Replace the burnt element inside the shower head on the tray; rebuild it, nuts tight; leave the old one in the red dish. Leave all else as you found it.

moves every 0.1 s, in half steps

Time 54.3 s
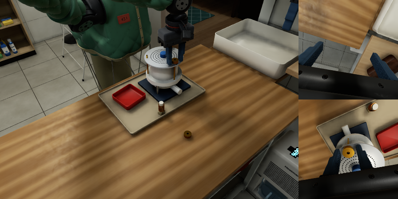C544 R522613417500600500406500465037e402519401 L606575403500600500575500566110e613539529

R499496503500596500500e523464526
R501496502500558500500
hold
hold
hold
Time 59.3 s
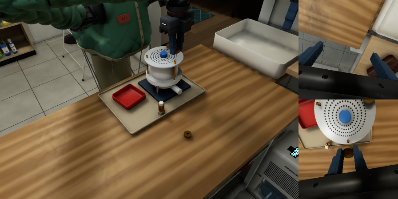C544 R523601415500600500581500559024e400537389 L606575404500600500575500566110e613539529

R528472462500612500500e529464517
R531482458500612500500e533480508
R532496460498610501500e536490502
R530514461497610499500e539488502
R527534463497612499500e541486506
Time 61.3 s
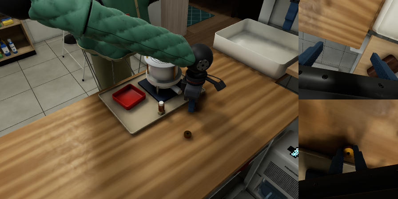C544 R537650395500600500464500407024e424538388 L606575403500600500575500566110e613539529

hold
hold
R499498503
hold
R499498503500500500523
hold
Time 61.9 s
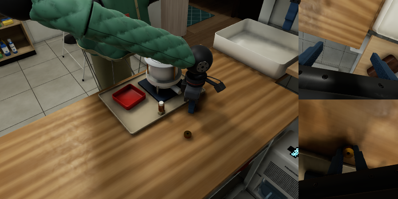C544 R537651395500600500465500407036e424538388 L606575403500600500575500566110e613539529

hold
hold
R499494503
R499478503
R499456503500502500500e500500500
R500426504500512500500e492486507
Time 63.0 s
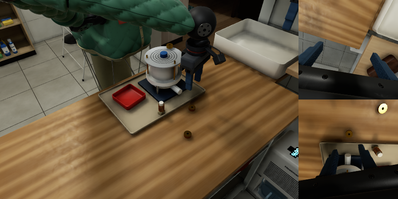C544 R536620398501600500431501428047e414528394 L606575403500600500575500566110e613539529

R481402561501588502500e486464523
R476416576501598502500e489446539
R469438591498600501500e494430555
R465458605498602501500e495426561
R462482612500594500500
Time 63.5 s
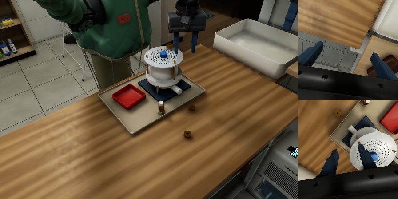C544 R529601418500600499400500506047e407511407 L606574404500600500575500566110e613539529

R461504610503586501500e505450546
R465520601503574501500e507492508
R469530589501560502500e511528472
R477532563500544500500e516540460
R485526542500532500500e517536462
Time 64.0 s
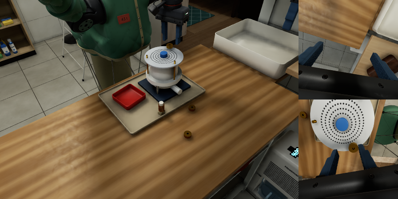C544 R520607442500600499422500562047e406507411 L607575403500600500575500566110e613539529

R495514522502518499500e515526475
R499502510
hold
hold
hold
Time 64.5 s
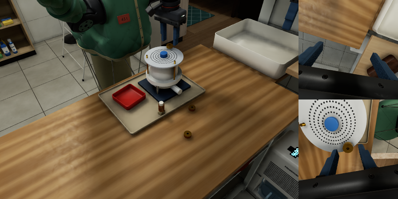C544 R519608445501600500427500568047e406510408 L606574404500600500575500566110e613539529

hold
R500500500
hold
hold
hold
R499508503
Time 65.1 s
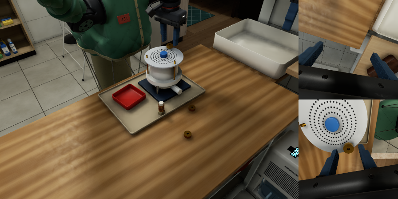C544 R519609444500600500427500568047e406510408 L606575404500600500575500566110e613539529

R499520503
R499522503
R499516503
hold
R499500503
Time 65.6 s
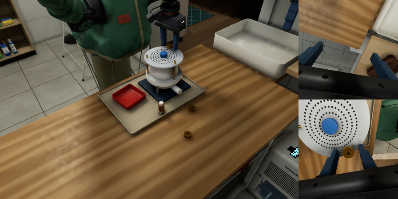C544 R519614444500600500427500568047e408510408 L606575403500600500575500566110e613539529

hold
hold
R501498502500500500467
hold
hold
hold
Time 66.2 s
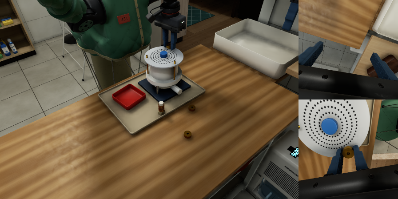C544 R519614444500600500427500568025e408510408 L606575404500600500575500566110e613539529

hold
hold
R501498502500492500500e512514486
R501498502500454500500e509534469
R501498502500412500500e508554455
R499498503500390500500e508564451
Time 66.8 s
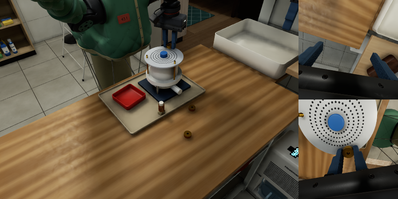C544 R519614444500600501410500543024e408515403 L607575404500600500575500566110e613539529

R499498503500382500500e508564451
R501498502499382498500e508562455
R501498502499384498500e507560458
R501498502500384500500e508558460
R501498502500382500500e511556463
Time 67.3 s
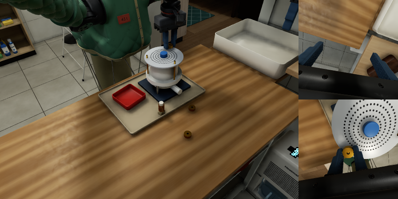C544 R519614444500600500418500443024e408529393 L606574404500600500575500566110e613539529

R501498502500382500500e507554465
R501498502500384500500e509554469
R501498502502384499500
R501498502502382499500e510550473
R501498502500386500500e511552472
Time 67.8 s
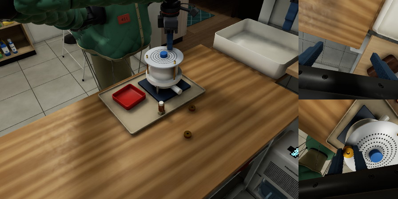C544 R519614444500600500508500400024e409540387 L606574403500600500575500566110e613539529

R501498502500382500500
R501498502500386500500e510548478
R499498503500386500500
R499498503502384499500e512548481
R499498503500384500500e511548479
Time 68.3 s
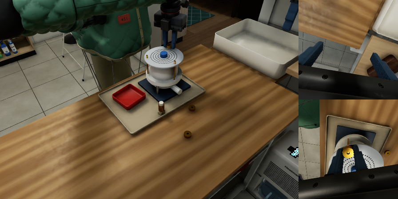C544 R519614444500600500591500458024e410550383 L606575403500600500575500566110e613539529

R499498503500384500500e512548481
R499498503500384500500e511544484
R499498503500388500500e508526490
R499498503500392500500e503502498
R499498503500394500500
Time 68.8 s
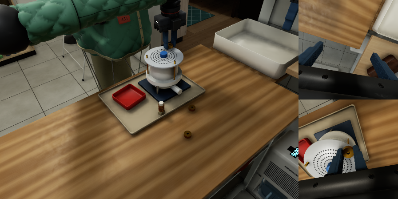C544 R519613444500600500583500556024e412556380 L606574403500600500575500566110e613539529

R499498503500396500500e503506498
R499498503500392500500e504504500
R499498503500390500500
R499498503500416500500e509524492
R499498503500458500500
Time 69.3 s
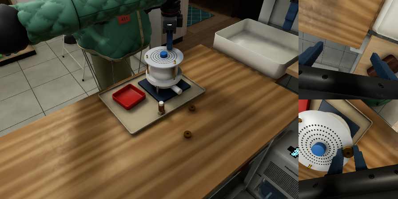C544 R519613444500600500507500600024e412557380 L606575404500600500575500566110e613539529

hold
hold
R499498503500500500513
hold
hold
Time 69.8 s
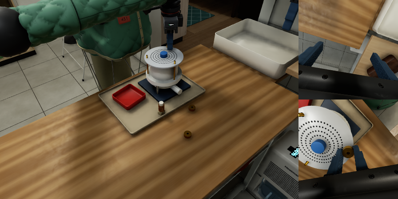C544 R519613444500600500501500600036e412558380 L606575403500600500575500566110e613539529

hold
R501496502500502500500
R501496502500530500500
R500498504500574500500e503486505
R500496504500604500500e502478508
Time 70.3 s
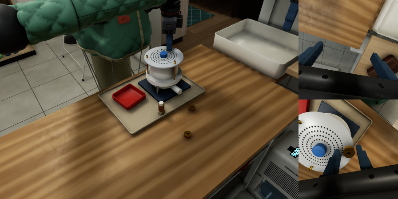C544 R519614444500600500525500597037e411556381 L606575403500600500575500566110e613539529

R499496503500616500500e499474510
R499496503500616500500e500472512
R499498503500616500500e503474512
R502498503500616500500
R499496503500618500500e502468515
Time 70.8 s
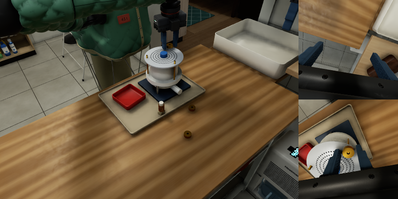C544 R519614444500600500596500526037e410546384 L606575403500600500575500566110e613539529

R499496503500614500500e501472513
R499496503500616500500e502470515
R499496503500614500500e503468517
R499496503500616500500e504466519
R502498503498616501500e509464518
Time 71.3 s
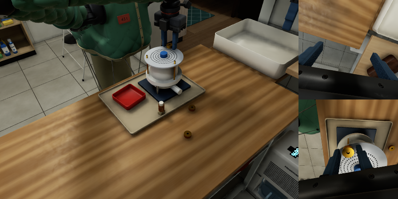C544 R519613444500600500571500430037e408536389 L606575403500600500575500566110e613539529

R502498503498614501500
R499496503500616500500e506460525
R499496503499616498500e503462524
R499498503500614500500
R500496504500616500500e511456530
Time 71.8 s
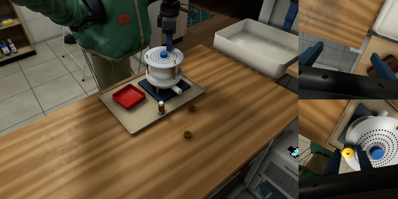C544 R519614444500600500476500403037e408523397 L606575403500600500575500566110e613539529

R502496503500616500500
R500498504498614501500e515452536
R499496503498616501500
R499496503500618500500e517448544
R501496502500588500500
